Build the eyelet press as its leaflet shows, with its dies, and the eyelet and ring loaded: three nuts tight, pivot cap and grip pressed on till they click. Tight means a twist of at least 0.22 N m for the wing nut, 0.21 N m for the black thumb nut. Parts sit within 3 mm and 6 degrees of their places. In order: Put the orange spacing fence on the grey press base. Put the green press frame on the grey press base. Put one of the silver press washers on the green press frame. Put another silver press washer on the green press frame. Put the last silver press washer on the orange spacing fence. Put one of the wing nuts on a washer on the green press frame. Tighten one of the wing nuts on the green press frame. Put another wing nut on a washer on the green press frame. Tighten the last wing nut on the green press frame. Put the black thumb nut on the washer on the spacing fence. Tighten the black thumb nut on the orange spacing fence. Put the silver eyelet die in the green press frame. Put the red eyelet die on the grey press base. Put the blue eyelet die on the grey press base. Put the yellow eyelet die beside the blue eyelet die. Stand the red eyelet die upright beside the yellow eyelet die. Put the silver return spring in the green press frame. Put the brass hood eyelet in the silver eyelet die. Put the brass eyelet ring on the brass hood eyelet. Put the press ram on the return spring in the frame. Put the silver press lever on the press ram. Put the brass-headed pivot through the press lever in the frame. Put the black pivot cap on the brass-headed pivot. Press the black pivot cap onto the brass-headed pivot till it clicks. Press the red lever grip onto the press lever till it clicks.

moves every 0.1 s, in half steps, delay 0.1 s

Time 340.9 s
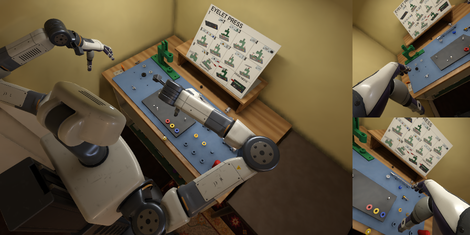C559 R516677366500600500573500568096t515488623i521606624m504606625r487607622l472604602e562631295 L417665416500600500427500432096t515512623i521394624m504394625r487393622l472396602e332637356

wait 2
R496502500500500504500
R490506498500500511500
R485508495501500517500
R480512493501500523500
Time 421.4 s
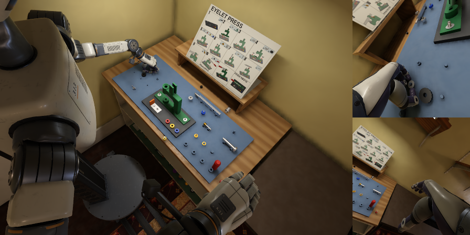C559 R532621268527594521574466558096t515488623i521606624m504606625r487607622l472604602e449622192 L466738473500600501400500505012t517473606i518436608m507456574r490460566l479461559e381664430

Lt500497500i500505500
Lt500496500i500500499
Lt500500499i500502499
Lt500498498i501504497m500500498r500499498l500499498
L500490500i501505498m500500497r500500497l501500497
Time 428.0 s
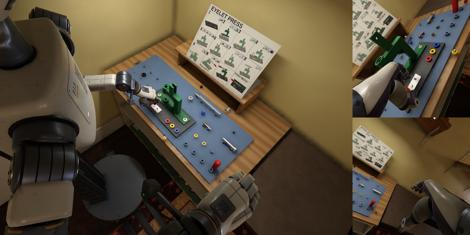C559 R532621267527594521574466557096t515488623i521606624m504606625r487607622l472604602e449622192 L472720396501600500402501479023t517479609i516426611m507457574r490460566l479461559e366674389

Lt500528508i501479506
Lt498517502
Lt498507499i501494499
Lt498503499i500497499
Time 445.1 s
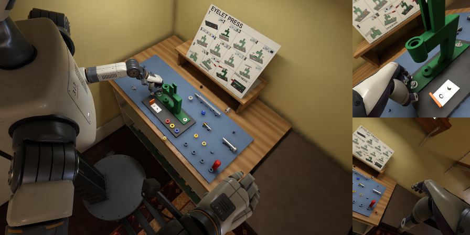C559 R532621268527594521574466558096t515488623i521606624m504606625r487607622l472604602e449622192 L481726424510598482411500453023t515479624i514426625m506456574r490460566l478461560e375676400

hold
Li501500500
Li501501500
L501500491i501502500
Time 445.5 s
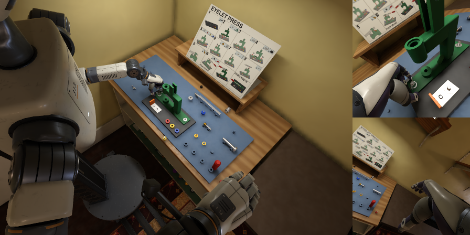C559 R532621268527594521574466558096t515488623i521606624m504606625r487607622l472604602e449622192 L481726423510598482411500454024t515479624i514424626m506456574r490460566l478461560e375677400

L499500477i501503500
L491500469
L483500470i501504499
L474500479i501505499
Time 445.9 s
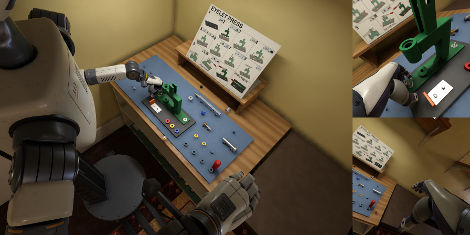C559 R532621268527594521574466558096t515488623i521606624m504606625r487607622l472604602e449622192 L481726419510598482411501454025t515480624i515424626m506456574r490460566l478461560e374677397

L466502491
L465502504i501506499
L468502518i501507499
L478502529
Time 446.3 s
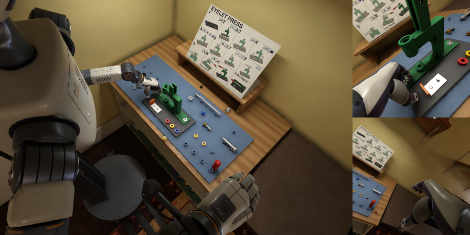C559 R532621267527594521574466557096t515488623i521606624m504606625r487607622l472604602e449622192 L476726417510598482411501454024t515480624i516425625m506456574r490460566l478461560e369675395

L488500538i499505500
L501502539
L513502536i498499500
L525502524i498496501
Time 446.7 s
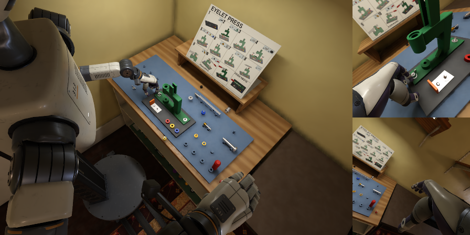C559 R532621267527594521574466557096t515488623i521606624m504606625r487607622l472604602e449622192 L474726423510598482411501454020t515480624i516434625m506456574r490460566l478461560e367673400

L532502515i498494501
L534502499i499492501
L531502485i499492501
L521500474i499492501
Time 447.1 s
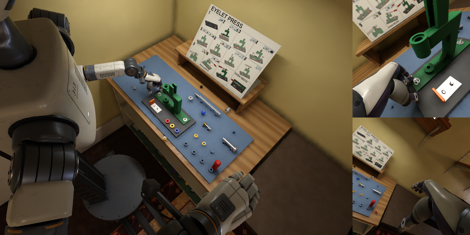C559 R532621268527594521574466558096t515488623i521606624m504606625r487607622l472604602e449622192 L479727425510598482411500454021t515479624i515431625m506456574r490460566l478461560e372675402

L509500466
L498500464i500497500
L484500468i501500500
L474500479i502503499
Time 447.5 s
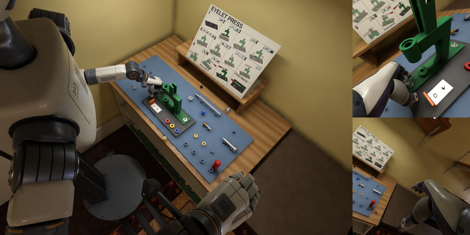C559 R532621268527594521574466558096t515488623i521606624m504606625r487607622l472604602e449622192 L481727419510598482411500453026t515479624i513421626m506456574r490460566l478461560e374677398

L466502491i502505499
L465502504i502508499
L468500518i501509499
L478500529i500510499
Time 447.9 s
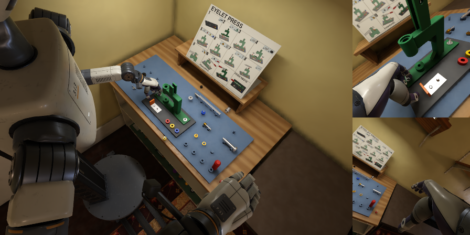C559 R532621267527594521574466557096t515488623i521606624m504606625r487607622l472604602e449622192 L475727418510598482411501454026t515480624i516422625m506456574r490460566l478461560e369675396

L490500537i499508500
L501502539
L515502535
L526502526i499498500
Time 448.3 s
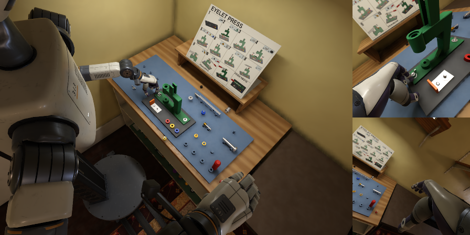C559 R532621267527594521574465557096t515488623i521606624m504606625r487607622l472604602e449622192 L473727423510598482411501454020t515480624i516433625m506456574r490460566l478461560e367673400

L534502514i499495500
L535502500i498493501
L531502487i498491501
L522500475i499491501
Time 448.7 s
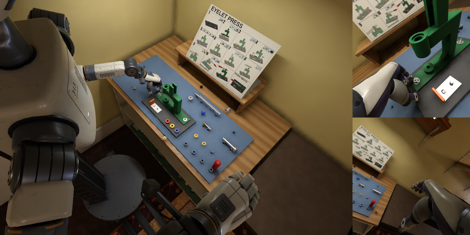C559 R532621268527594521574466558096t515488623i521606624m504606625r487607622l472604602e449622192 L478727425510598482411500454019t515479624i515434624m506456574r490460566l478461560e372675403

L511500465i499492501
L498500464i500495501
L484500468
L474500479i501502500
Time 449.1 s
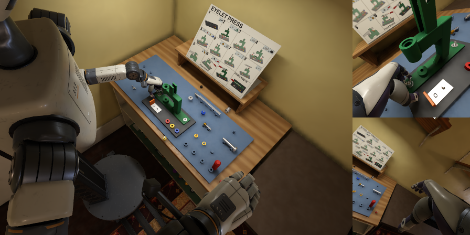C559 R532621268527594521574466558096t515488623i521606624m504606625r487607622l472604602e449622192 L481727420510598482411500453025t515479624i513422626m506456574r490460566l478461560e374676398

L467500490i502505499
L467502505i502507499
L468500518i501509499
L476500521i501511499
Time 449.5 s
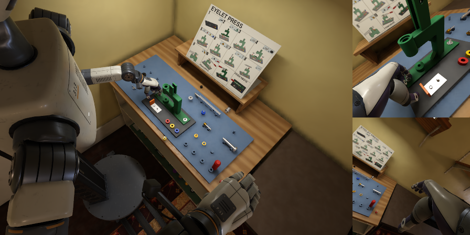C559 R532621267527594521574466557096t515488623i521606624m504606625r487607622l472604602e449622192 L475727418510598482411501454027t515480624i516419626m506456574r490460566l478461560e369675396

L484500518i499513499
Li499512499
L491502510i499512498
Li498510498
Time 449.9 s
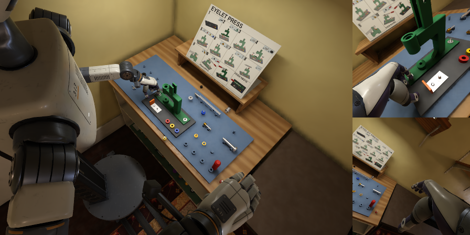C559 R532621267527594521574466557096t515488623i521606624m504606625r487607622l472604602e449622192 L474727419510598481411501455023t515480624i518427626m506456574r490460566l478461560e366673398

hold
Li497502500
L498502510i497500500
L499504513i497498500
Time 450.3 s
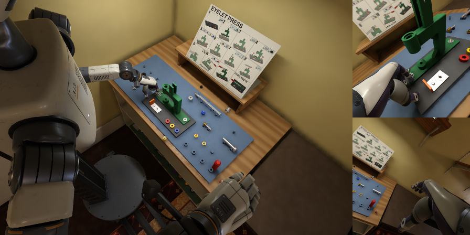C559 R532621267527594521574466557096t515488623i521606624m504606625r487607622l472604602e449622192 L473727419510598482411501454019t515479624i516435624m506456574r490460566l478461560e366673398

L500504520i497496501
L499504529i497493501
L501502532i497491501
L503504532i496489501
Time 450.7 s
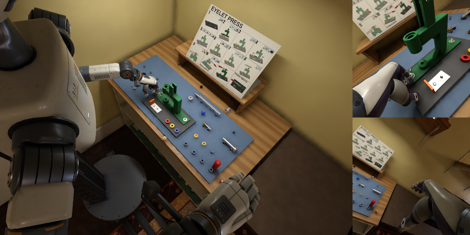C559 R532621267527594521574465557096t515488623i521606624m504606625r487607622l472604602e449622192 L473727421510598481411501455018t515479624i516437624m506456574r490460566l478461560e366673400

L503504527i496486502
Li495483502
Li495480502
Li495478502
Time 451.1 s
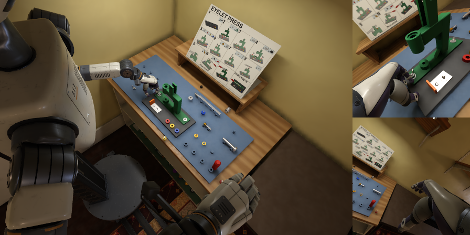C559 R532621267527594521574465557096t515488623i521606624m504606625r487607622l472604602e449622192 L474727422510598481411500455017t515479624i516438624m506456574r490460566l478461560e367672402

Li494476502
L497504512i494475501
L492504497i494473501
L487502486i494473500
L486496482i495476500
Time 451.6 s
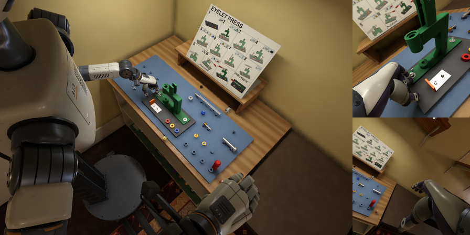C559 R532621267527594521574465557096t515488623i521606624m504606625r487607622l472604602e449622192 L473727421510598481411501455020t515479624i515433625m506456574r490460566l478461560e366672400

L492496486
L499502494i498492499
L506506498i499499499
Li500503500
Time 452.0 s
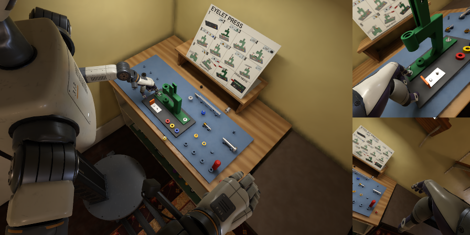C559 R532621268527594521574466558096t515488623i521606624m504606625r487607622l472604602e449622192 L470726418510598482411500454031t515480624i512412626m506456574r490460566l478461560e363672396

Li500507500
Li502512500
Li503512500
Li502509500
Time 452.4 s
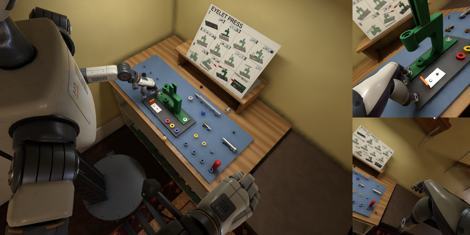C559 R532621268527594521574466558096t515488623i521606624m504606625r487607622l472604602e449622192 L471727418510598482411500454029t515480624i513416625m506456574r490460566l478461560e364672396

hold
L501500502
L502500506
L504500509i500501500
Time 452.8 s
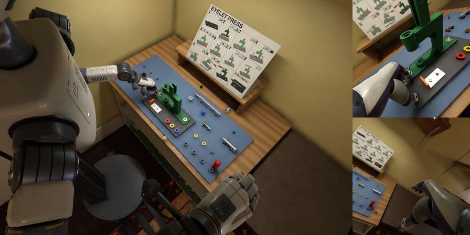C559 R532621267527594521574466558096t515488623i521606624m504606625r487607622l472604602e449622192 L471727418510598482411500454023t515480624i515426625m506456574r490460566l478461560e364672396

L504500509
L504500509
L505500511
L507500517
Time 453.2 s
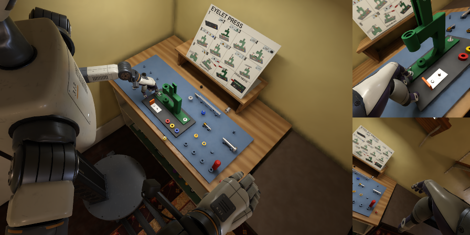C559 R532621268527594521574466558096t515488623i521606624m504606625r487607622l472604602e449622192 L472727419510598482411500454023t515479624i515427625m506456574r490460566l478461560e365672398

L510500519
L510500524
L511500526i498494500
L510502528i498491501
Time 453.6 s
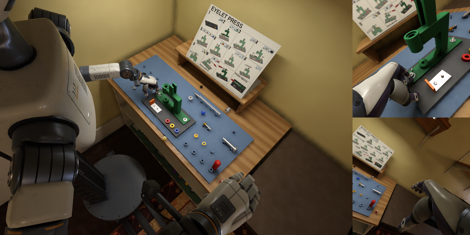C559 R532621267527594521574465557096t515488623i521606624m504606625r487607622l472604602e449622192 L473727421510598481411500454020t515479624i517433625m506456574r490460566l478461560e367673400

L511502530i497487502
L511500530i496482503
L509500531i495477503
Li495473503
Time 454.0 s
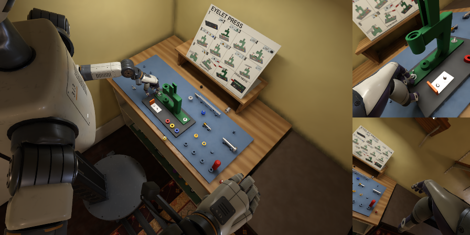C559 R532621267527594521574465557096t515488623i521606624m504606625r487607622l472604602e449622192 L475727423510598481411500455015t515479624i518442623m506456574r490460566l478461560e368673403

Li494469503
Li493466502
Li492463502
Li491461501
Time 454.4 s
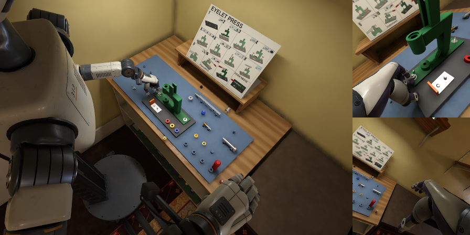C559 R532621266527594521574465557096t515488623i521606624m504606625r487607622l472604602e449622192 L475727423510598481411500455015t515479624i518442623m506456574r490460566l478461560e368673403

Li490459500
L498504516i489457498
L482504494i489457498
L477498486i490459497
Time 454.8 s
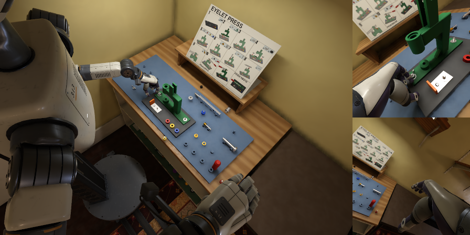C559 R531621266527594521574465557096t515488623i521606624m504606625r487607622l472604602e449622192 L473727422510598481411500455019t515479624i516434624m506456574r490460566l478461560e368673403

L487488495
L501470506i494477496
L503450512i495483497
L491430508i495487498
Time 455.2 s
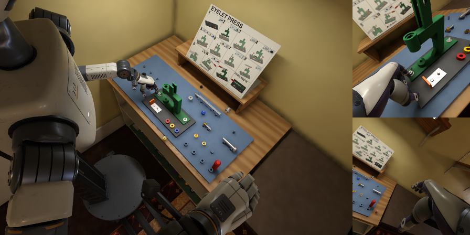C559 R532621267527594521574466557096t515488623i521606624m504606625r487607622l472604602e449622192 L470723419509598481411500454031t515480624i512411625m506456574r490460566l478461560e364672399

L470424495i501511501
L458422488i504524502
L456432484i504523501
L465452484i503514500
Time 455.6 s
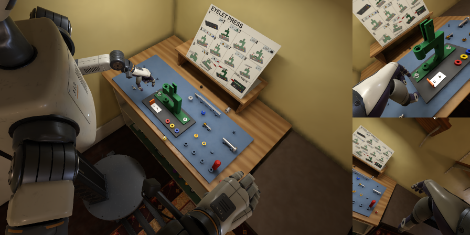C559 R532621268527594521574466558096t515488623i521606624m504606625r487607622l472604602e449622192 L466711419510598482411501454030t515480624i512413625m506456574r490460566l478461560e358668400

L483476492
hold
L501500502
hold
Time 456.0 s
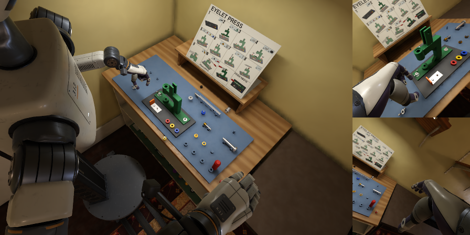C559 R532621268527594521574466557096t515488623i521606624m504606625r487607622l472604602e449622192 L461704417510598482411501454023t515479624i515426625m506456574r490460566l478461560e354665399

B500499501
B503494508
B508484522
B513472539
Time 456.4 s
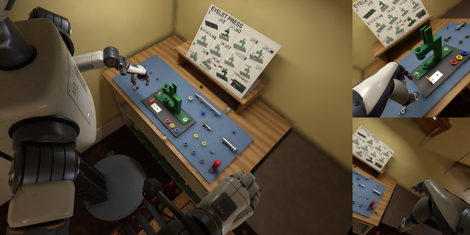C559 R533620269527594521573465559096t515488623i521606624m504606625r487607622l472604602e450622192 L461704417510598482412501452023t515479624i515426625m506456574r490460566l478461560e354665399

B516461554
B518452564
B519446570
B517443572
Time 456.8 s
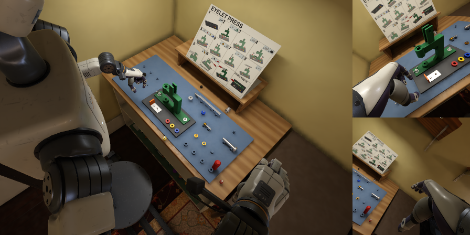C559 R553621276523594525563466570096t515488623i521606624m504606625r487607622l472604602e479622188 L457704411513598484421500439023t515479624i515427625m506456574r490460566l478461560e354665378

B513443572
B509449565
B505457556
B502467543
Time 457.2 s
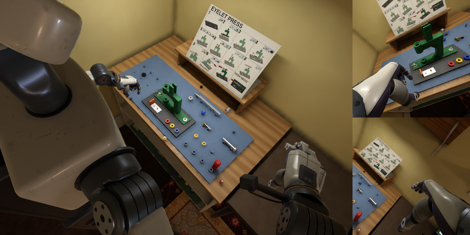C559 R573621285517594529548466581096t515488623i521606624m504606625r487607622l472604602e519622185 L452704399516598487434500424023t515479624i515427625m506456574r490460566l478461560e357665347

B501479527
hold
hold
hold
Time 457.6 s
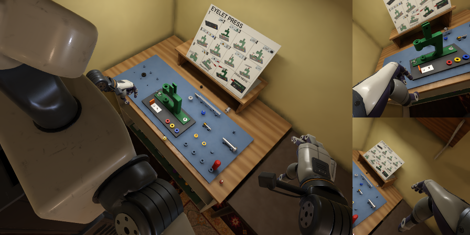C559 R578621289515594531543466584096t515488623i521606624m504606625r487607622l472604602e534622186 L450704394517598488440501420023t515479624i515427625m506456574r490460566l478461560e360665332

hold
hold
hold
hold
